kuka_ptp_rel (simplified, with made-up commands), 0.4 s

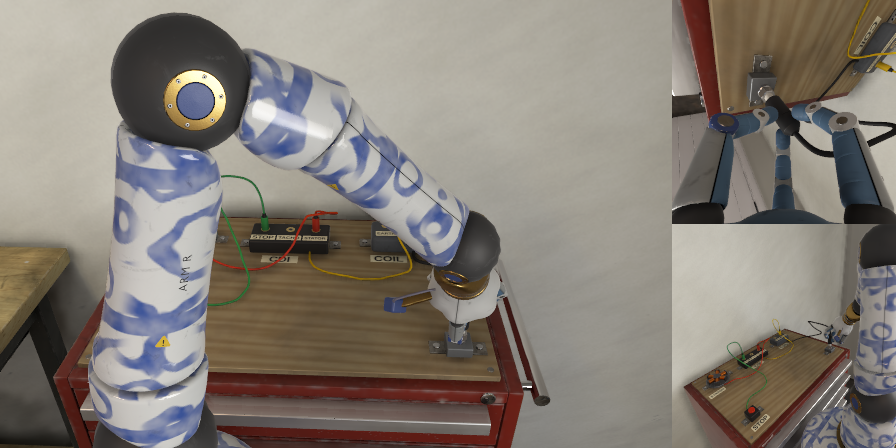R joints 36 8 -29 128 61 34 -95, 353 -339 85, 57 -18 -81, 77 -25 59, 21, tips 0 -16 145, 18 9 146, -18 9 146. Torso joints 579. Base. Camera -283 -184 620, 85 4 -53, 4 -100 0

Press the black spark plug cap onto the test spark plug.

PTP_REL {A1 -0.19, A2 -0.90, A3 -0.33, A4 -0.16, A5 -1.72, A6 0.35, A7 1.59}
GRIP(41.7)
SET_thumb({thumb_x 0.0, thumb_y -13.8, thumb_z 1.2})
SET_index({index_x 10.3, index_y 6.1, index_z 0.5})
SET_middle({middle_x -9.0, middle_y 6.2, middle_z 0.5})
